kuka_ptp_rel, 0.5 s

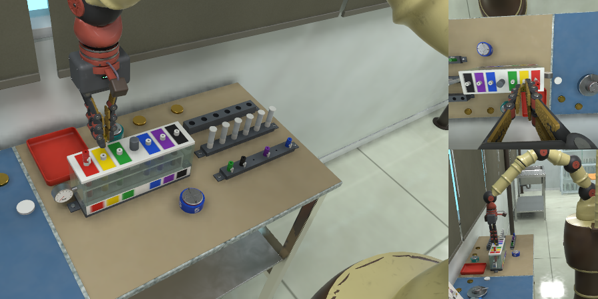R joints -27 31 24 76 0 49 18, 619 306 193, -1 0 -100, -16 99 0, 9. Torso joints 262. Camera 0 447 782, 59 -41 -69, -43 -89 16

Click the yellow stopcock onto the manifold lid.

PTP_REL {A1 -0.42, A2 0.48, A3 0.15, A4 -0.26, A5 -0.73, A6 -0.39, A7 0.89}
GRIP(2.2)
